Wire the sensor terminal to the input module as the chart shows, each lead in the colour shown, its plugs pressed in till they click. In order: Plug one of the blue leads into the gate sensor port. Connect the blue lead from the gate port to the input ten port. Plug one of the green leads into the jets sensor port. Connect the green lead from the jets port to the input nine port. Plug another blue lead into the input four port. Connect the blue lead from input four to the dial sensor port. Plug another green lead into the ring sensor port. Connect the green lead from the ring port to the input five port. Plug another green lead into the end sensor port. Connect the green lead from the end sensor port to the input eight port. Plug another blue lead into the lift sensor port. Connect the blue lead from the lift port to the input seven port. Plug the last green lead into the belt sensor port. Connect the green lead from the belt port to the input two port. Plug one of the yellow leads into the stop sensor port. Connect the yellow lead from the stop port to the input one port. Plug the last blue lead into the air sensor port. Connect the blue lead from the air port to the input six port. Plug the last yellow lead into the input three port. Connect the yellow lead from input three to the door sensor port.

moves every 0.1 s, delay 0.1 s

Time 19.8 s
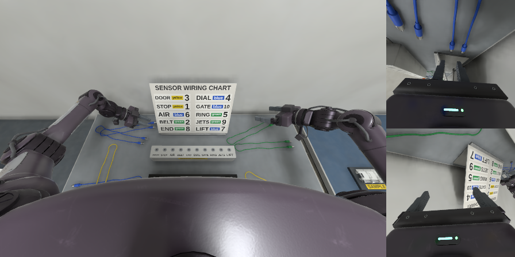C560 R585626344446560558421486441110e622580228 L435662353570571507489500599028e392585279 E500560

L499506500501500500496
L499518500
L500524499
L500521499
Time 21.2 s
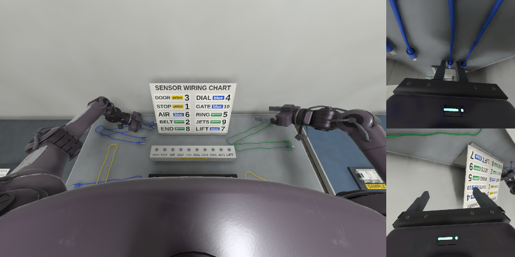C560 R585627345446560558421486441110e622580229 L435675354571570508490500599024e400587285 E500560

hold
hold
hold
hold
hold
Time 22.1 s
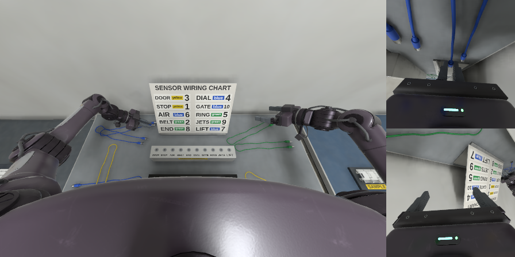C560 R585627344446560558421486441110e623580228 L435666352570571508491497600013e394586280 E500560

L500465483518514503500
L504474484519515503500
L508480485520516503500
L510484486520516504500
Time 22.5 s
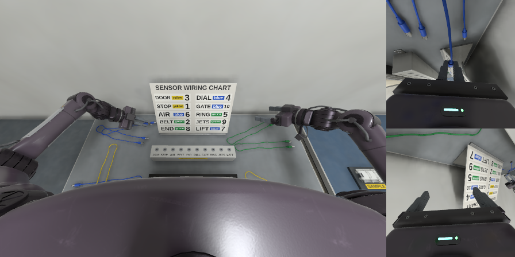C560 R585626345446560558421486441110e623580229 L436651345568572514517466592013e380580264 E500560

L511487486520516505500
L512488486520516505500
L514489485519515505500
L516491485519515506500
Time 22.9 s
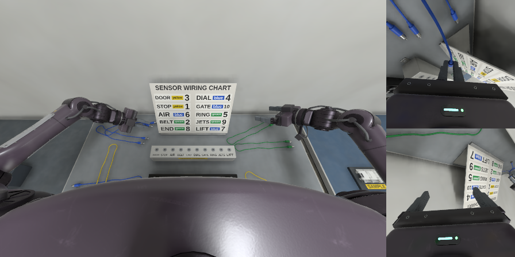C560 R585626345446560558421486441110e623580229 L441646339566572520541443571012e375574256 E500560

L518493486519516506500
L519494486519516506500
L521494486519515507500
L522494486519515507500
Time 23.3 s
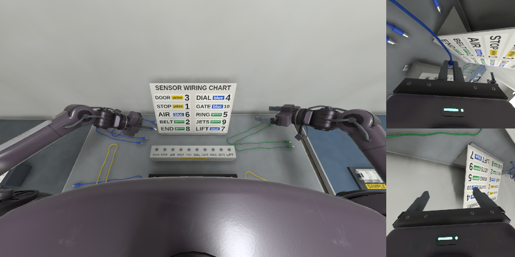C560 R585627345446560558421486441110e623580229 L449644334565572524559432544012e373571253 E500560

L524495486519516508500
L525497485519516508500
L527497486518515508500
L528497486518515509500
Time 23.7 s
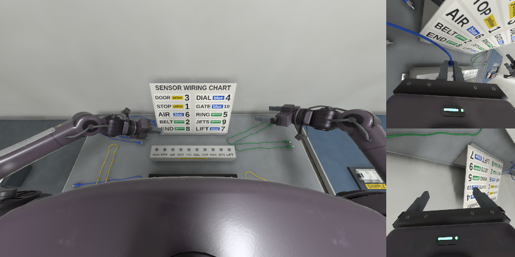C560 R585626345446560558421486441110e623580229 L460642328562572530574433507012e372569251 E500560

L531498486518516509500
L532498486518516509500
L534499485518515510500
L536500486518515510500
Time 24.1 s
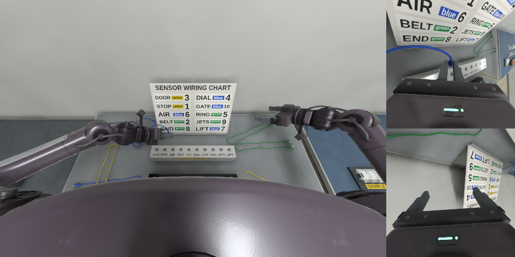C560 R585627345446560558421486441110e623580229 L476642322559572536580450468012e374576252 E500560

L538501486517516510500
L540502486517515511500
L544503485517515512500
L546505485517515511500
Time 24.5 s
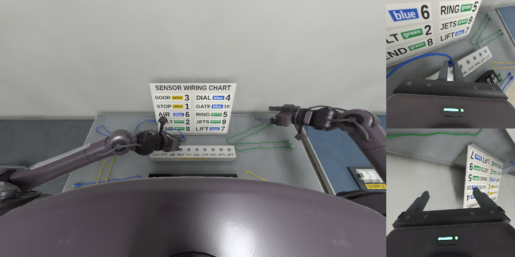C560 R585627345446560558421486441110e623580229 L494643316556572541575476439012e383589257 E500560

L544507487515514510500e529530515
L540509487512511509500
L531510490508508506500
L521511493505504503500
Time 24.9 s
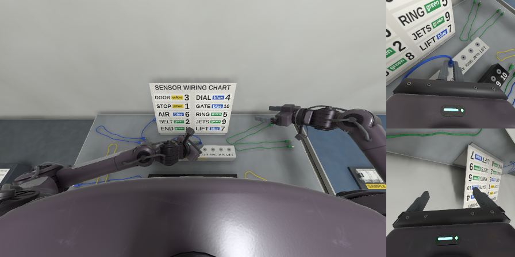C560 R584626345446560558421486441110e622580229 L510646311554571545566496425012e392599262 E500560

L510507496
L502502498501501500500
hold
hold
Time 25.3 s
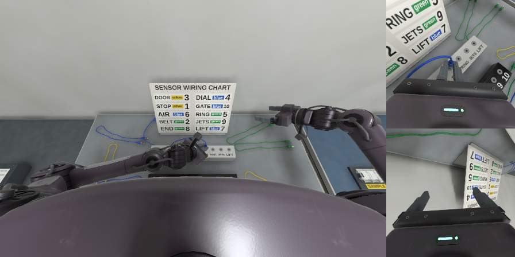C560 R584626345446560558421486441110e622580229 L515649310554571545564500423012e397602263 E500560

hold
L499499499
L498499499
L498499500
hold
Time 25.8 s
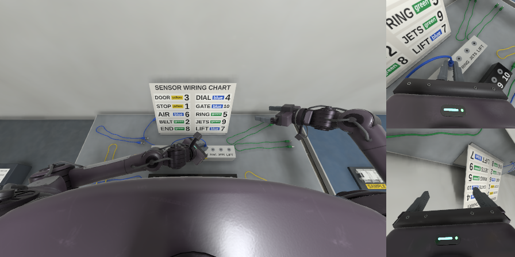C560 R584626345446560558421486441110e622580229 L514649310554571545564500423012e397602263 E500560

hold
hold
L500504498
L500508497
L500508498
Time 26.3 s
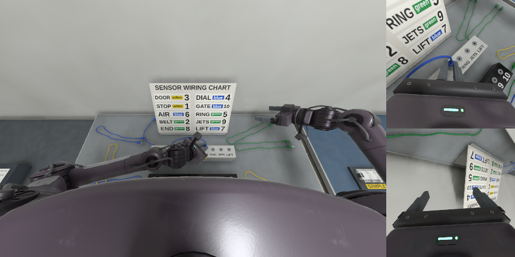C560 R584626345446560558421486441110e622580229 L514650310554571545564500423012e397603263 E500560

L499507498
L499506499
L499507499
L498509498
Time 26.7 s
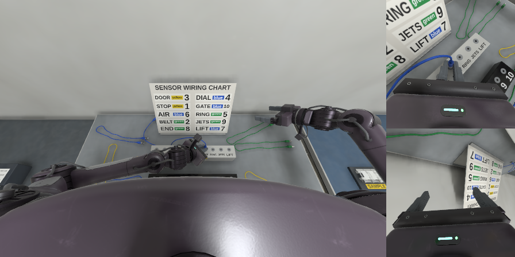C560 R584626345446560558421486441110e622580229 L515653310554570546564500423012e398603263 E500560

L497510497
L497512497
L497513496
L496512496
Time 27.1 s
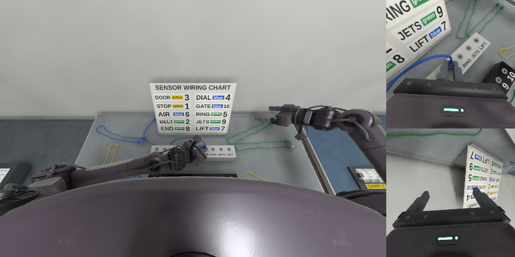C560 R584626345446560558421486441110e622580230 L515655310556569546564500423012e397603263 E500560

L496510496
L497506497
L498501498
L498500498
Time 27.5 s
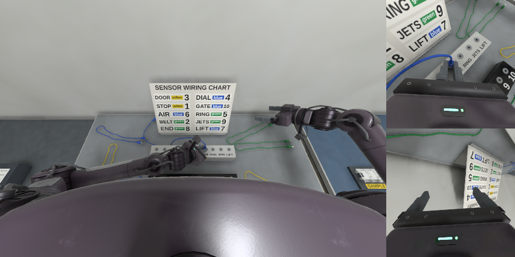C560 R584626345446560558421486441110e622580230 L514655310556569547564500423012e397603262 E500560

hold
hold
L498500498500500500516
hold
